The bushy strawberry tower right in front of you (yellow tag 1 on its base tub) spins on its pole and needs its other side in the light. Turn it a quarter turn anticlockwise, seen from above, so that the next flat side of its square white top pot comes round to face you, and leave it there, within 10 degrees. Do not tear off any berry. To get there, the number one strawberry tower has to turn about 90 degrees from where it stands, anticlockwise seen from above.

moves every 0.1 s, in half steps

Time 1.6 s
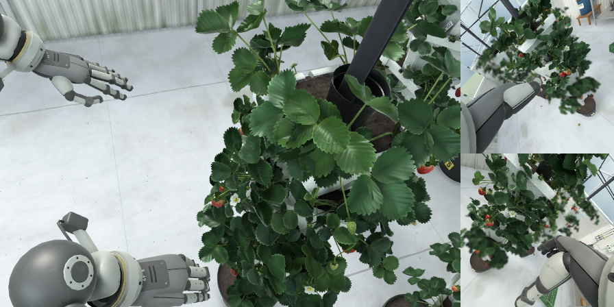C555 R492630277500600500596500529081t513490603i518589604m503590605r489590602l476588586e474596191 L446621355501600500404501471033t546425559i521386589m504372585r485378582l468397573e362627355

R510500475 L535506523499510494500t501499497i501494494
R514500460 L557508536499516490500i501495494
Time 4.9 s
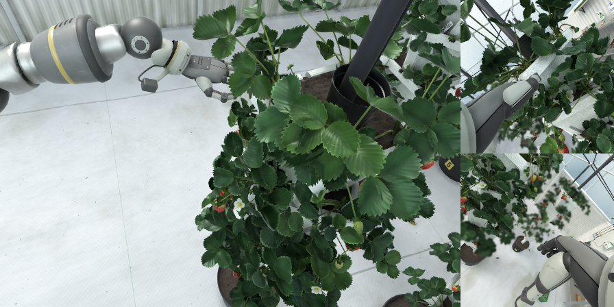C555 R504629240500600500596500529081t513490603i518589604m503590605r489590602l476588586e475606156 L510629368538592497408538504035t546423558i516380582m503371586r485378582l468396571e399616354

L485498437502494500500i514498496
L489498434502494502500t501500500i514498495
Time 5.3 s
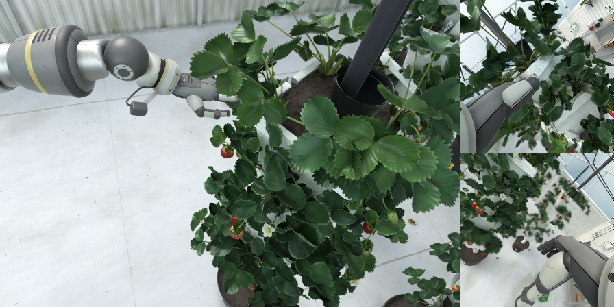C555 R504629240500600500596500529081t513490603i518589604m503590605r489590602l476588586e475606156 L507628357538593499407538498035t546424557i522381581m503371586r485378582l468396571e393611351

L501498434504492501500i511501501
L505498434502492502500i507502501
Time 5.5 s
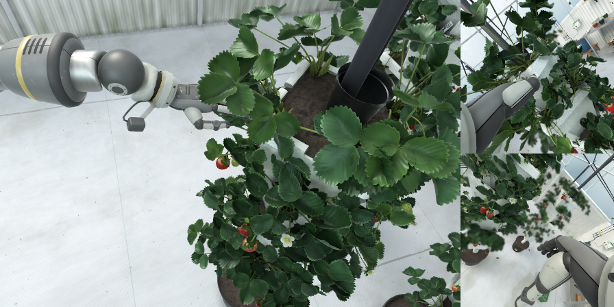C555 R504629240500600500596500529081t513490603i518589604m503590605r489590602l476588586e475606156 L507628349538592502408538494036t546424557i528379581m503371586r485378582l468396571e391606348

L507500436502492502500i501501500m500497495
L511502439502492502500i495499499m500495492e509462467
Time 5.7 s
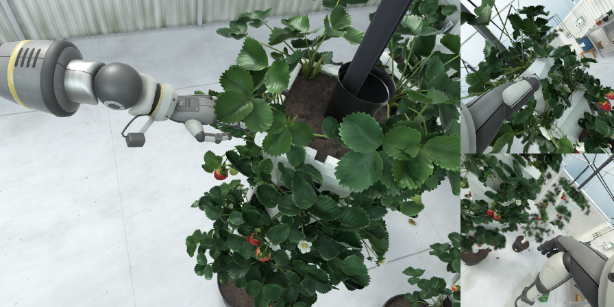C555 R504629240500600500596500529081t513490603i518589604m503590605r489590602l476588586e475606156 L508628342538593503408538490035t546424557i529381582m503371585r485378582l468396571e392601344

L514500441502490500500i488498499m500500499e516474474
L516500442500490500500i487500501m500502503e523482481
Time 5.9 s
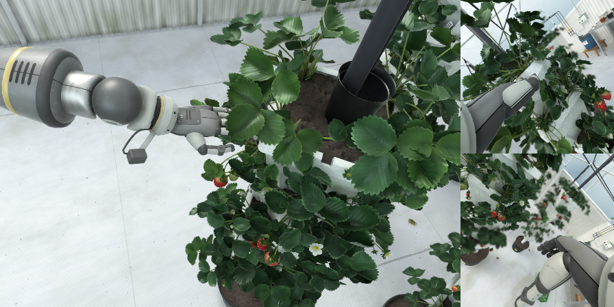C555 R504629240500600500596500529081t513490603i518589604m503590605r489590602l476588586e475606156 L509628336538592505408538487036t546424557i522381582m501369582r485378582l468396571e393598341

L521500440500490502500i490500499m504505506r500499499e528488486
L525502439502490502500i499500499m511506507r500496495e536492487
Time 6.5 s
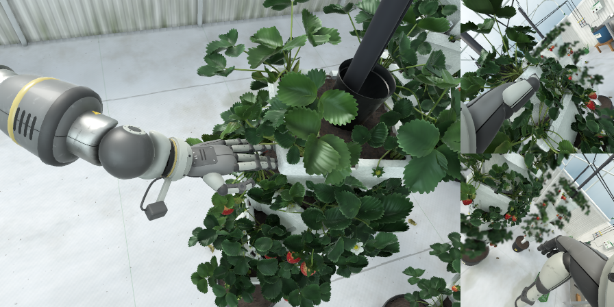C555 R504629240500600500596500529081t513490603i518589604m503590605r489590602l476588586e475606156 L516628319537592510411538475032t546424557i521379581m508378593r486374576l468396571e405596336

L534500460500492502500m507494492r497497494e551504485
L533498468500494502500m498494493r497497494e544506488
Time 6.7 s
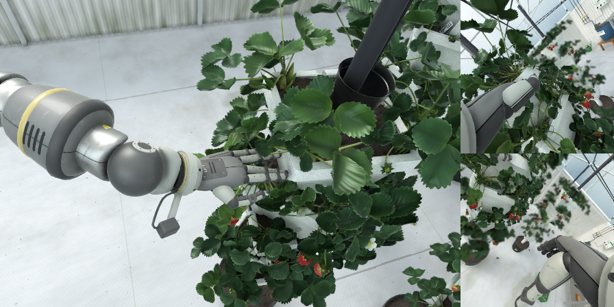C555 R504629240500600500596500529081t513490603i518589604m503590605r489590602l476588586e475606156 L520629314536593511412538472034t546424557i523379581m513376591r484373574l468396571e411596335

L528498476500496502500m488494493r498498496e538506489
L523500483500496500500m486494493r500498497e531508492
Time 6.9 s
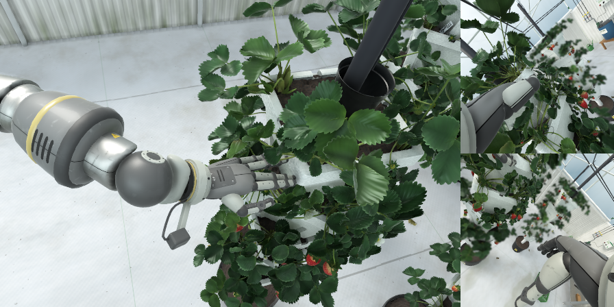C555 R504629240500600500596500529081t513490603i518589604m503590605r489590602l476588586e475606156 L523628311536593512412537470034t546424557i523379581m510375591r482373574l468396571e415597333

L518500490500496500500i500500499m485494493r503499499e523508497
L513502496m485495492r506501501e518510501
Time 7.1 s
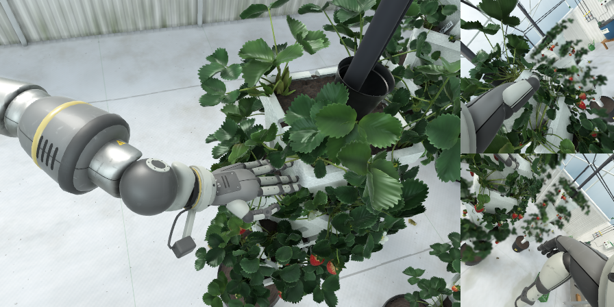C555 R504629239500600500596500529081t513490603i518589604m503590605r489590602l476588586e475606156 L524628309536593512413538469034t546424557i523379582m503375590r483372573l468396571e417598333

Lr507504505e512508502
Li500497497m496495492r505507509
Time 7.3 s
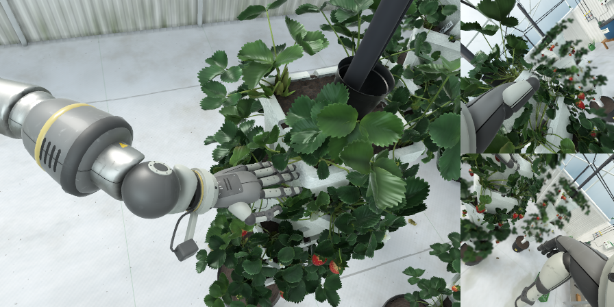C555 R504629240500600500596500529081t513490603i518589604m503590605r489590602l476588586e475606156 L525628309536593512413538469034t546424557i522381583m496373588r486373575l468396571e418598333

Lm505495493r502513514
L503500505500498502500i500498497m513494491r500510511
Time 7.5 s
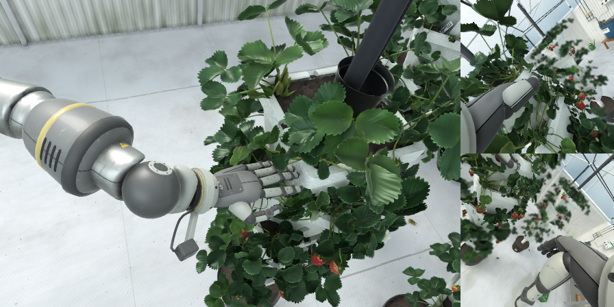C555 R504629240500600500596500529081t513490603i518589604m503590605r489590602l476588586e475606156 L525628309536592513413538469035t546424557i522379581m497373587r487379582l468396571e418598333

Li500501500m515492489r499502502
Li500501501m515494492r497495495
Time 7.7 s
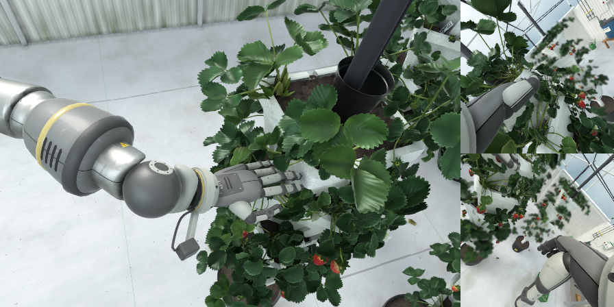C555 R504629240500600500596500529081t513490603i518589604m503590605r489590602l476588586e475606156 L525628309536593513413538468036t546424557i522379580m505371583r488384587l468396571e418598333

Lm512501502r496492492
Lm505505507r495493491
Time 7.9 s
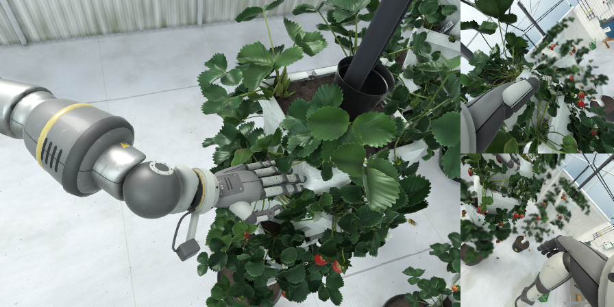C555 R504629240500600500596500529081t513490603i518589604m503590605r489590602l476588586e475606156 L525628309535593513413538468037t546424557i522379581m512368581r485379583l468396571e419598333

Lm495505508r496493491
L502500502m485507509r498496494
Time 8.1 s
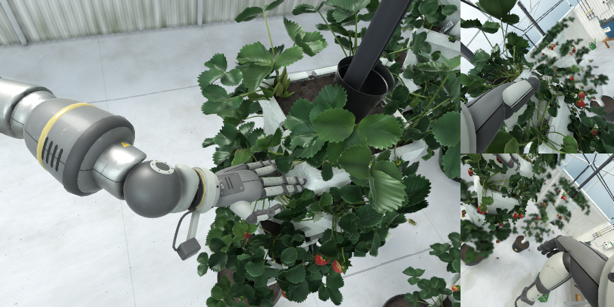C555 R504629240500600500596500529081t513490603i518589604m503590605r489590602l476588586e475606156 L525628309535593513413538468035t546424557i523380581m512372586r482375577l468396571e419598333

Lm486506507r502499500
Lm488502501r506505507
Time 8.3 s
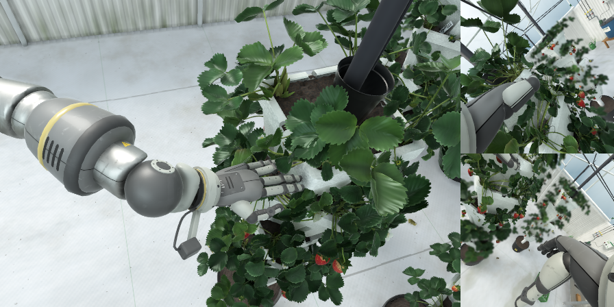C555 R504629240500600500596500529081t513490603i518589604m503590605r489590602l476588586e475606156 L525628309535593513413537468033t546424557i523379581m501376591r482373575l468396571e419598333

L500500500m500497496r509511513
Lm504495494r508506507
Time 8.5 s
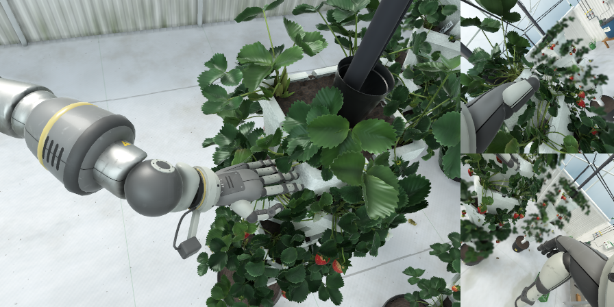C555 R504629240500600500596500529081t513490603i518589604m503590605r489590602l476588586e475606156 L525628309535593513413537468034t546424557i523379581m498376590r487380584l468396571e419598333

Lm506496495r500498497
Lr496494494
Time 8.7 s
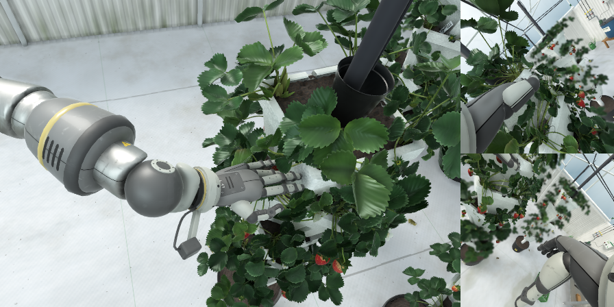C555 R504629240500600500596500529081t513490603i518589604m503590605r489590602l476588586e475606156 L525628309535593513413537468035t546424557i523379581m502373587r490383588l468396571e419598333

Lm504497497
L498500500m504498498r496495493
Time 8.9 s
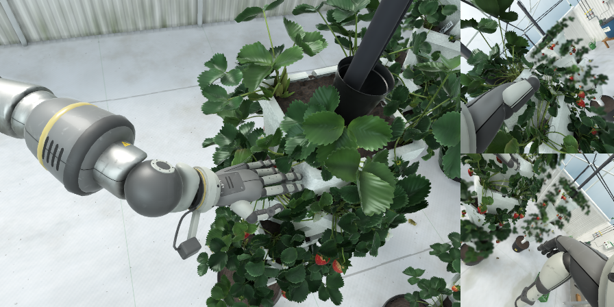C555 R504629240500600500596500529081t513490603i518589604m503590605r489590602l476588586e475606156 L525628309535593513413537468035t546424557i523379581m503372586r487379584l468396571e419598333

L490500497m504499500r496495493e495504507
L479500491m501500500r497496493e492510515
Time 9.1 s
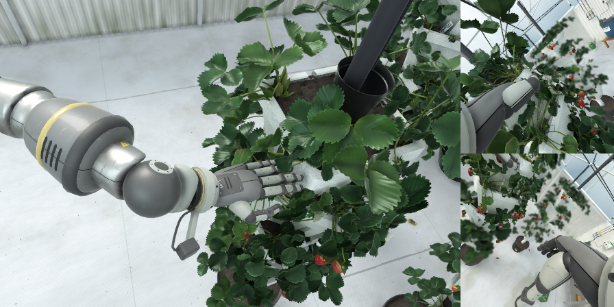C555 R504629240500600500596500529081t513490603i518589604m503590605r489590602l476588586e475606156 L524628309535593513413537468036t546424557i523379581m507370585r484377580l468396571e418599334

L462500484m498501501r498497495e486518526
L447500478m497501500r501501500e479520531
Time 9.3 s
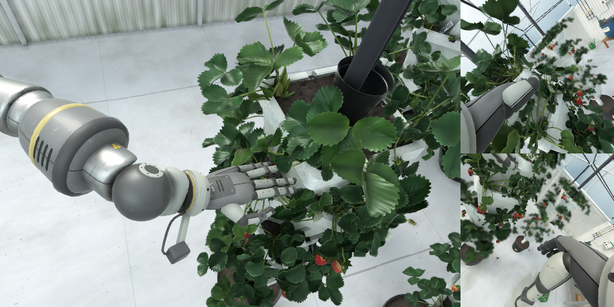C555 R504629240500600500596500529081t513490603i518589604m503590605r489590602l476588586e475606156 L520628307535593513413537468035t546424557i523379581m506372587r483375576l468396571e417601337

L427500474m498497496r502503504e464508525
L415500470m499496495r502503505e453498518
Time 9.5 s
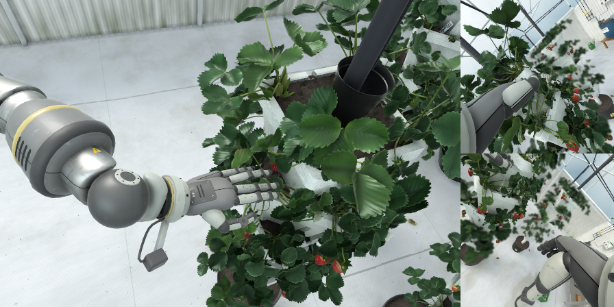C555 R504629240500600500596500529081t513490603i518589604m503590605r489590602l476588586e475606156 L513628305535593513413538468035t546424557i523379581m504373588r484376578l468396571e413602340

L410500467
L410502467r501501502
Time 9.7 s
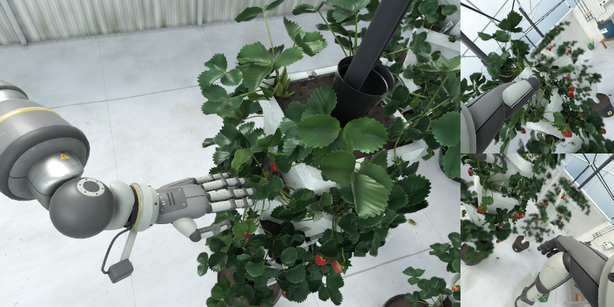C555 R504629240500600500596500529081t513490603i518589604m503590605r489590602l476588586e475606156 L503628301535593513413538468036t546424557i523379581m504371586r485377581l468396571e407601341

L419500470
L435500477
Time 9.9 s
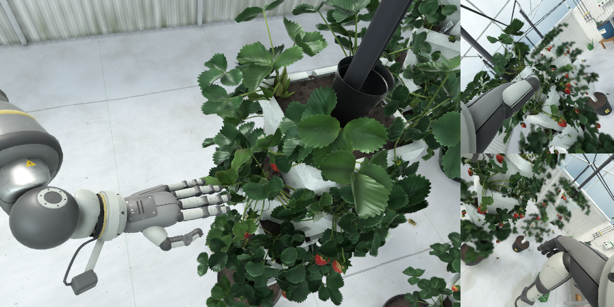C555 R504629240500600500596500529081t513490603i518589604m503590605r489590602l476588586e475606156 L493628297536593513413538468036t546424557i523379581m504371586r485378581l468396571e401600342

L458500486
L477500493
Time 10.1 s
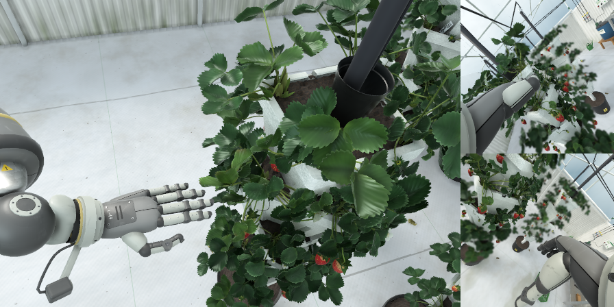C555 R504629240500600500596500529081t513490603i518589604m503590605r489590602l476588586e475606156 L488628296536593513413538468036t546424557i523379581m504371585r485378582l468396571e398600342

L490500497e499504504
hold
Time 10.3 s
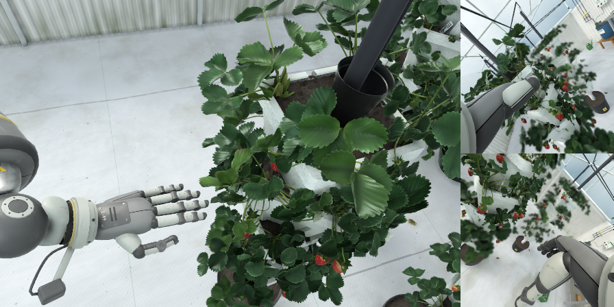C555 R504629240500600500596500529081t513490603i518589604m503590605r489590602l476588586e475606156 L487628295535593513413538468036t546424557i523379581m504371585r485378582l468396571e398600343

hold
Lm500499499
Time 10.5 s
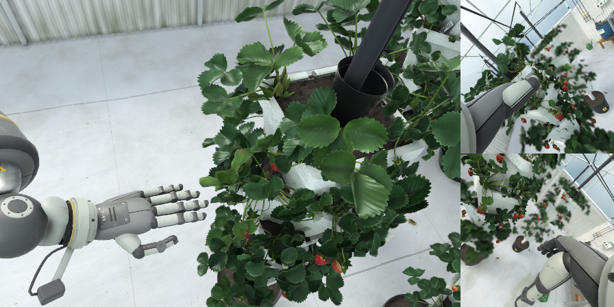C555 R504629240500600500596500529081t513490603i518589604m503590605r489590602l476588586e475606156 L487628295535593513413537468036t546424557i523379581m504370585r485378582l468396571e398600343

hold
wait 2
Lm500501500
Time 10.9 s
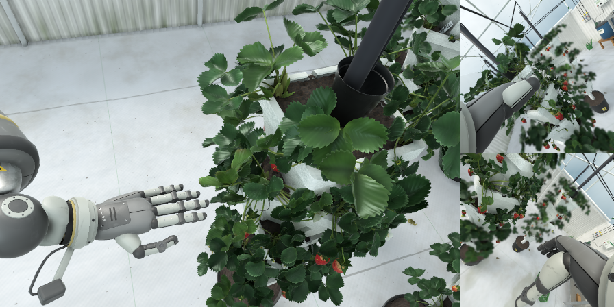C555 R504629240500600500596500529081t513490603i518589604m503590605r489590602l476588586e475606156 L487628295535593513413537468036t546424557i523379581m504370584r485378582l468396571e398600343

hold
Lm500501501
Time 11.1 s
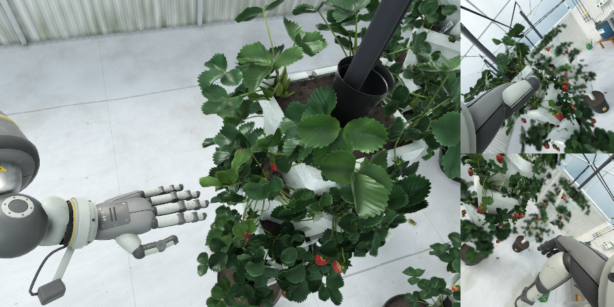C555 R504629240500600500596500529081t513490603i518589604m503590605r489590602l476588586e475606156 L487628295535593513413537468036t546424557i523379581m504371585r485378582l468396571e398600343

hold
hold
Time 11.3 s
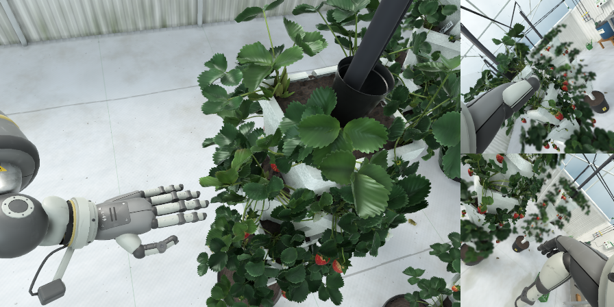C555 R504629240500600500596500529081t513490603i518589604m503590605r489590602l476588586e475606156 L487628295535593513413537468036t546424557i523379581m504371585r485378582l468396571e398600343

hold
hold
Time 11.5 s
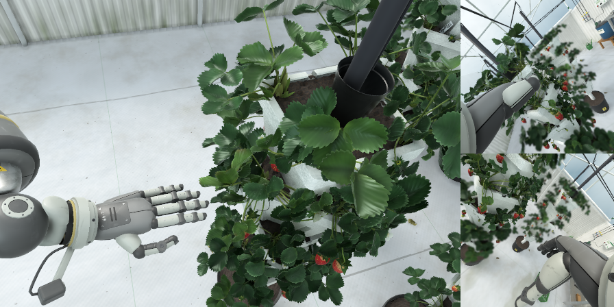C555 R504629240500600500596500529081t513490603i518589604m503590605r489590602l476588586e475606156 L487628295535593513413537468036t546424557i523379581m504371586r485378582l468396571e398600343

hold
hold
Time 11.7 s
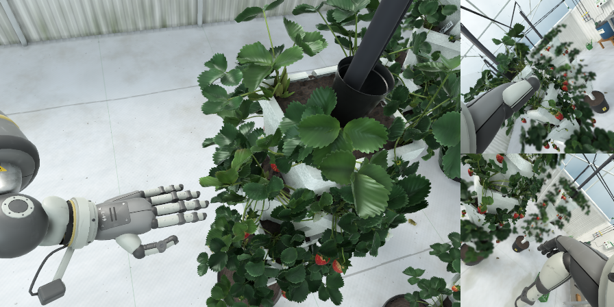C555 R504629240500600500596500529081t513490603i518589604m503590605r489590602l476588586e475606156 L487628295535593513413537468036t546424557i523379581m504371586r485378582l468396571e398600343

done
